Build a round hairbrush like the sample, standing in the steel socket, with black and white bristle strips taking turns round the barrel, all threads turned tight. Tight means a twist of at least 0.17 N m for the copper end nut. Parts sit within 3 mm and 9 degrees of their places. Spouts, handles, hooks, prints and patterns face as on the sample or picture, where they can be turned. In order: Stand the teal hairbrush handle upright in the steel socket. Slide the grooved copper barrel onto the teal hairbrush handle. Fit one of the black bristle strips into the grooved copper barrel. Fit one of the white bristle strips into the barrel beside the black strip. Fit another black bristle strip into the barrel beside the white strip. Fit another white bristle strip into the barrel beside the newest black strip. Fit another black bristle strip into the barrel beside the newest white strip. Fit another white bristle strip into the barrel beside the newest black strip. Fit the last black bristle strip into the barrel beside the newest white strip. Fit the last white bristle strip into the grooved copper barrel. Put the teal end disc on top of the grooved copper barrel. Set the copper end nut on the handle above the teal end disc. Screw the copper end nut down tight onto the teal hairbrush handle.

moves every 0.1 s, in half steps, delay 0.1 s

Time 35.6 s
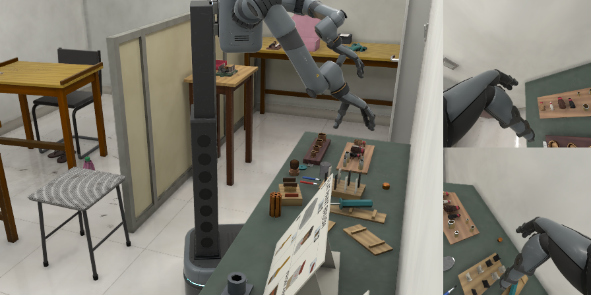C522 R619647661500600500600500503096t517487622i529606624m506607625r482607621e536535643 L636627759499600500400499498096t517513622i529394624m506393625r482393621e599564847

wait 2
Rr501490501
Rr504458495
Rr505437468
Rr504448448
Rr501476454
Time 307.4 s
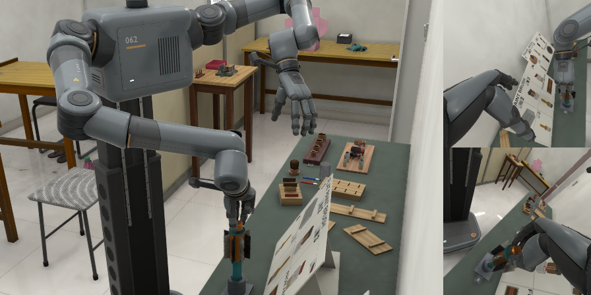C522 R509657518499600499541501591020t517528623i525564624m506565624r487542557e424579506 L544605556485599493456499590096t517513622i529394623m506393625r482393621e557536666

R499500502501592498500
R499500502501582498500e434504497
R501502504501576498500e440534511
R501500504499578498500
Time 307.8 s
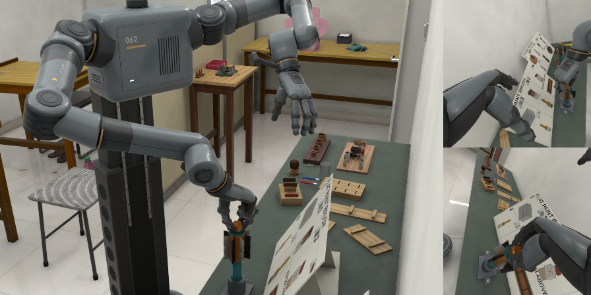C522 R509657519499600500592501538020t517528623i525564624m506565624r487542557e404579504 L544605556485599493456499590096t517513622i529394623m506393625r482393621e557536666

R501500504498578499500
R501500504498582499500
R501500502499594498500
R501500502499602498500
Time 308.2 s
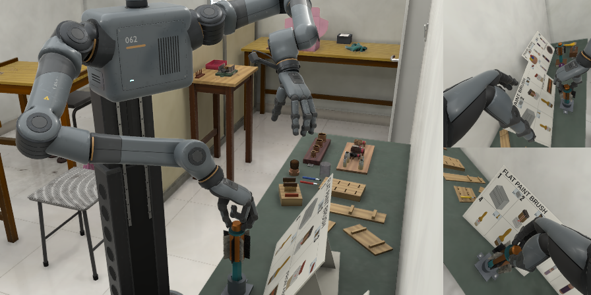C522 R509657519499600501597501474020t517528623i525564624m506565624r487542557e397596513 L544605556485599493456499590096t517513622i529394623m506393625r482393621e557536666

R501500502498606499500
R502500501498608501500e554570569
R504500501498606501500
R503500503498604501500
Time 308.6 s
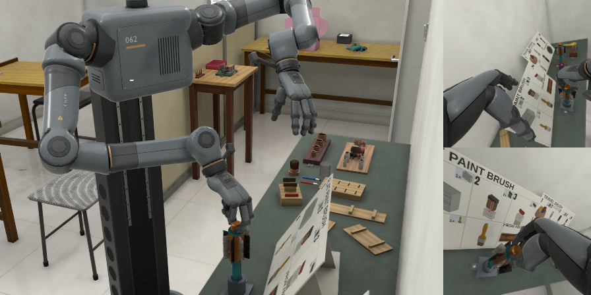C522 R510657519500600501548501412020t517528623i525564624m506565624r487542557e407612528 L544605556485599493455499590096t517513622i529394623m506393625r482393621e557536666

R501500504498592501500e578528559
R499500504498578501500
R499500502499558502500e554502527
R499500502499538502500
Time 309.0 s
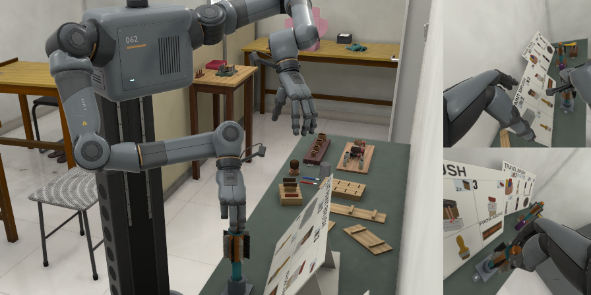C522 R510657519501600500490501400020t517528623i525564624m506565624r487542557e422616539 L544605556485599493456499590096t517513622i529394623m506393625r482393621e557536666

R499500502499516502500
hold
hold
Rt502510497i500495498r500501499
R500500500t501505499i500498499m500497499
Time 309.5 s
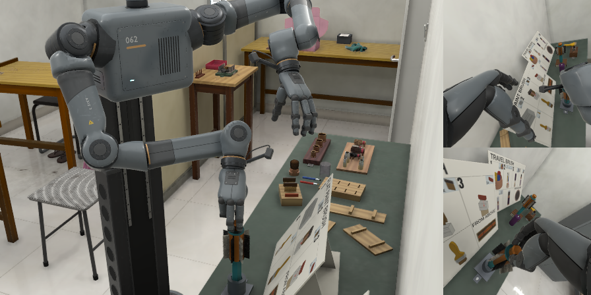C522 R510657519500600500483500401020t517528623i525564624m506565624r487542557e424616540 L544605556485599493456499590096t517513622i529394623m506393625r482393621e557536666

Rt500499500i500501500m500501500r500499500
Rr500499501
Rt500499500i500502500m500502500
Rt500498500i500502500m500502500
Rt500496500i500504500m500504500
Rt500494500i501506500m500506500r500499504
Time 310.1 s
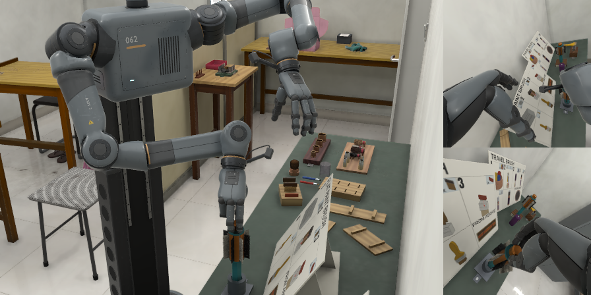C522 R510657519500600500483500401025t517526623i525567624m506568624r487542557e424616540 L544605556485599493456499590096t517513622i529394623m506393625r482393621e557536666

Rm500504500r500498506
Rr500498506
Rr500500505
Rr500500504
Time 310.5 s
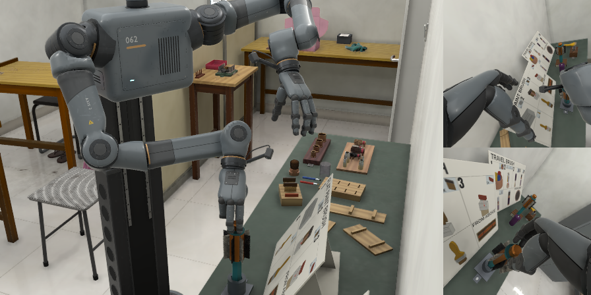C522 R510657519500600500483500401036t517521623i526573624m506573624r487540563e424616540 L544605556485599493456499590096t517513622i529394623m506393625r482393621e557536666

R500498500
R500498500500490500500
R500498500500474500500
R500498500500454500500
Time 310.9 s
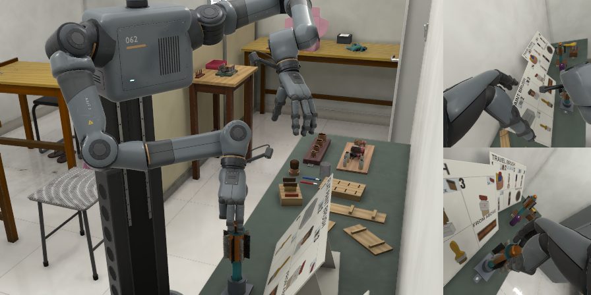C522 R510657519500600500489500401036t516520623i526573624m506573624r487540566e422615538 L544605556485599493456499590096t517513622i529394623m506393625r482393621e557536666

R498500499500434500500e442484451
R498500499501416498500
R498498499501402498500
R498498499500394500500e426450434
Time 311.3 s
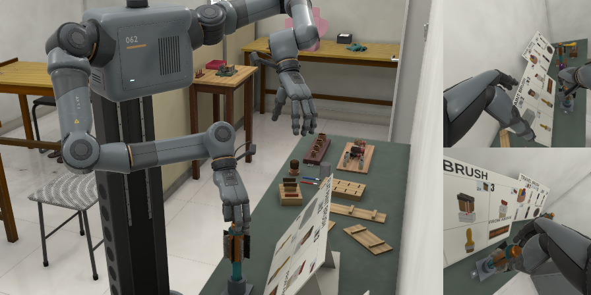C522 R510657519500600500542500409036t517520623i526573624m506573624r487540566e407610527 L544605556485599493456499590096t517513622i529394623m506393625r482393621e557536666

R500500500500394500500
R499500502501394498500e455424434
R499498502502394499500
R499498498502400499500
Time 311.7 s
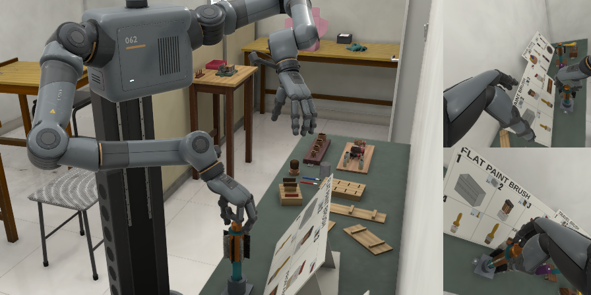C522 R509657519499600499591500459036t517520623i526573624m506573624r487540566e399599516 L544605556485599493456499590096t517513622i529394623m506393625r482393621e557536666

R501498498502412499500
R501498498500420500500
R501498496500424500500
R501498496502428501500
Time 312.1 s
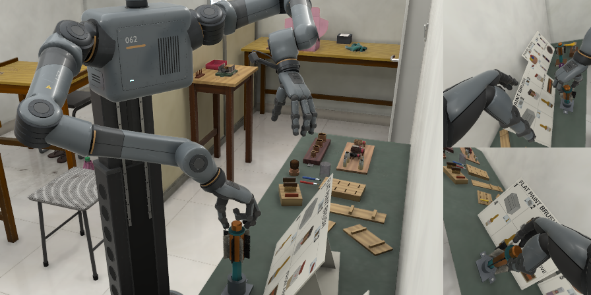C522 R509658519500600499594501533036t517520623i526573624m506573624r487540566e405576503 L544605556485599493455499590096t517513622i529394623m506393625r482393621e557536666

R501498498502426501500
R500498500500416500500
R501498502502406501500
R501498502501400502500
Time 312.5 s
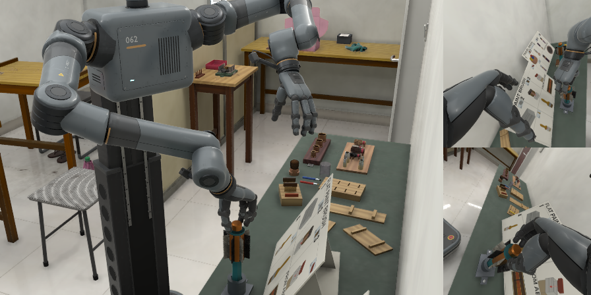C522 R509658518500600499559501581036t517520623i526573624m506573624r487540566e418576504 L544605556485599493456499590096t517513622i529394623m506393625r482393621e557536666

R501498502501394502500
R501498502499394502500
R501498502499392502500e606492549
R499498502499394502500
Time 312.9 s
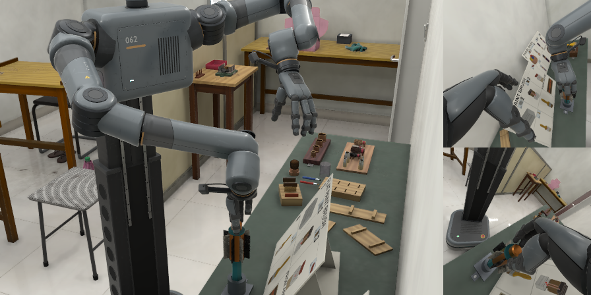C522 R509658518501600500484500599036t517520623i526573624m506573624r487540566e439577512 L544605556485599493455499590096t517513622i529394623m506393625r482393621e557536666

R500498500499394502500
R500498500499394502500
R502498501498394501500e547486537
R500498500498402501500
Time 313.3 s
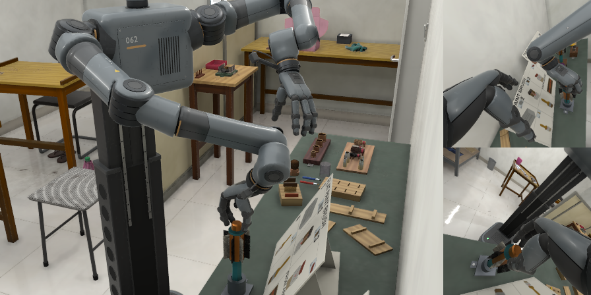C522 R509657518501600501418500557036t517520623i526573624m506573624r487540566e453575522 L544605556485599493456499590096t517513622i529394623m506393625r482393621e557536666

R500498500498414501500
R500498500498438501500
R500500500498458501500
R500500500500478500500
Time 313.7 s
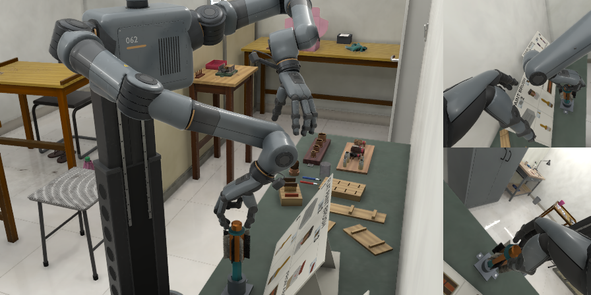C522 R509657518500600500400500503036t517520623i526573624m506573624r487540566e455574523 L544605556485599493456499590096t517513622i529394623m506393625r482393621e557536666

R500500500500492500500
hold
hold
Rt500505500i500496500m500495500
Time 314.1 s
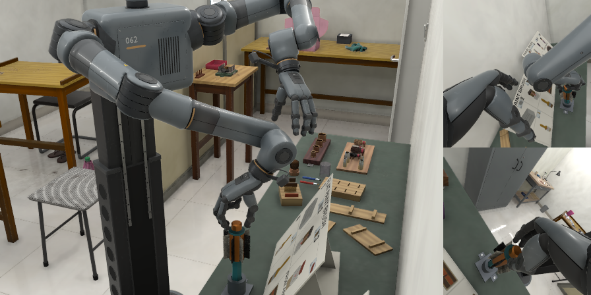C522 R509657518500600500400500496036t517520623i526573624m506573624r487540566e454574523 L544605556485599493456499590096t517513622i529394623m506393625r482393621e557536666

hold
Rm500495500
Rt500504500i500496500m500495500
Rm500495500
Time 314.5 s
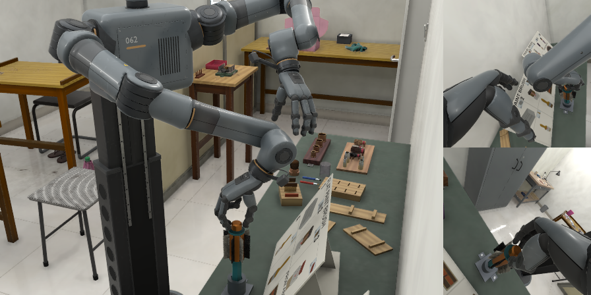C522 R509657518500600500400500496027t517525623i526569624m506567624r487540566e454574523 L544605556485599493456499590096t517513622i529394623m506393625r482393621e557536666

Rt500504500i500496500m500495500
Rt500499500i500496500m500500499
Rm500501500
Ri500496500
Rt501506499i500500499m500497499
Rt501511498i500499499m500494498r500500497
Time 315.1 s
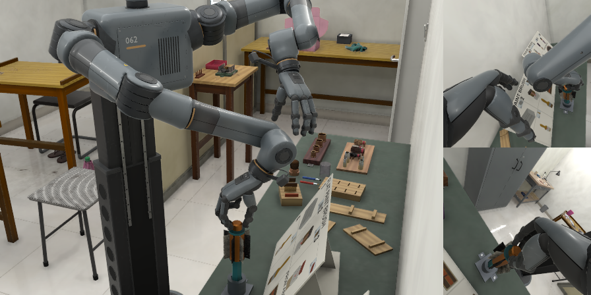C522 R509657518500600500400500496023t516525624i525564625m506566625r487540566e454574523 L544605556485599493456499590096t517513622i529394623m506393625r482393621e557536666

Rt501508499m500496499
Rt500507499r500500497
Rt500507498i500496499m500495498r500500497
Rt501508498r500500497
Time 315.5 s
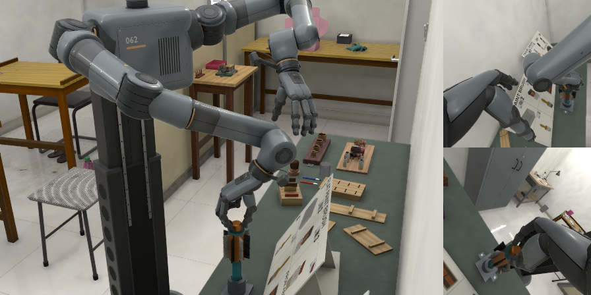C522 R509657518500600500400500496021t517528624i525565624m506565625r487540563e455574523 L544605556485599493456499590096t517513622i529394623m506393625r482393621e557536666

Rr500500497
R498498499500508500500r500500497
R498498501500522500500
R499500502500540500500r500501498e503502505
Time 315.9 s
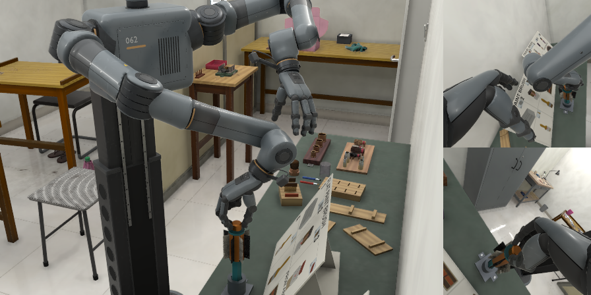C522 R509657518500600500400500501020t517528623i525564624m506565624r487540559e454574523 L544605556485599493456499590096t517513622i529394623m506393625r482393621e557536666

R500500500500560500500
R500500500500580500500
R498500501500594500500t500510498m500495499r500501499
R498500501501602498500t500511497i500495499m500494498e459504464
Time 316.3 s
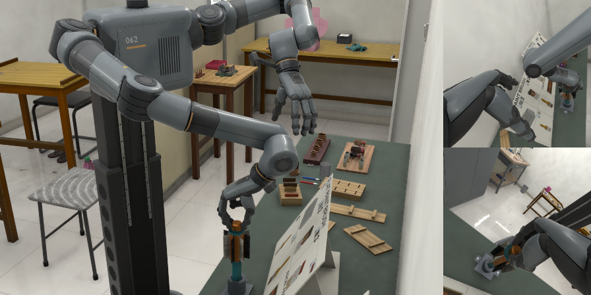C522 R509657518500600499413500550020t517528623i525564624m506565624r487541558e452576522 L544605556485599493456499590096t517513622i529394623m506393625r482393621e557536666

R498500501502604499500t500512497m500493498r500501499
R499500502502606499500t501512497i500494499r500501499
R498502501500606500500e410506445
R498502501500606500500
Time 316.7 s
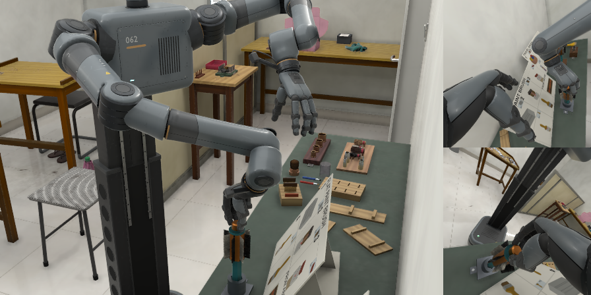C522 R509657519500600499475500597020t516528623i525564624m506564625r486542557e437577511 L544605556485599493456499590096t517513622i529394623m506393625r482393621e557536666

R499500502501606498500
R499500502501604498500e400492465
R499502502501600498500
R500502500501594498500
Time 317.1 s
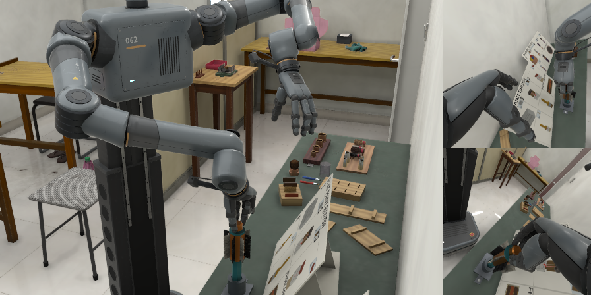C522 R509657519499600499545501590020t516528623i525564624m506564625r486543557e420577505 L544605556485599493456499590096t517513622i529394623m506393625r482393621e557536666

R499502502501584498500
R499502504501574498500e448508499
R501502504501572498500e446542513
R501502504501576498500
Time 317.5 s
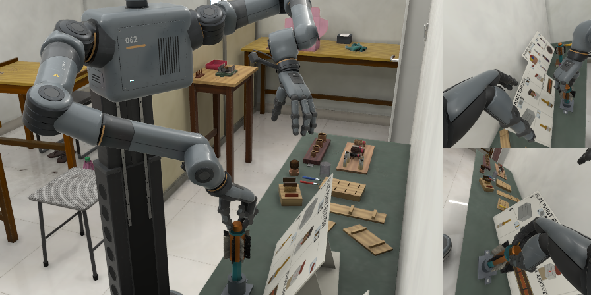C522 R509657519499600500590501544020t516528623i525564624m506564625r486543557e407575502 L544605556485599493456499590096t517513622i529394623m506393625r482393621e557536666

R499500504499576498500
R499500504498584499500
R501502502498598499500
R504502501498606499500
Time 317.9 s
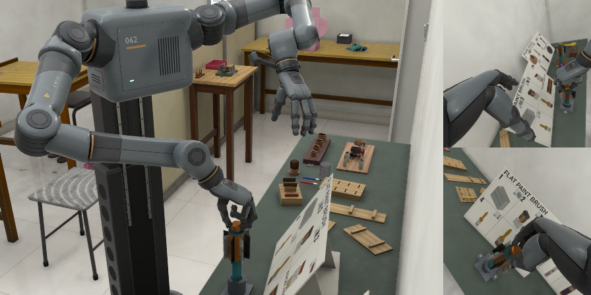C522 R509657519499600501599501486020t516528623i525564624m506564625r486543557e398591510 L544605556485599493456499590096t517513622i529394623m506393625r482393621e557536666

R502502501498608499500e540578567
R502502501498606501500
R501502502499606502500
R501502502499600502500e579540564
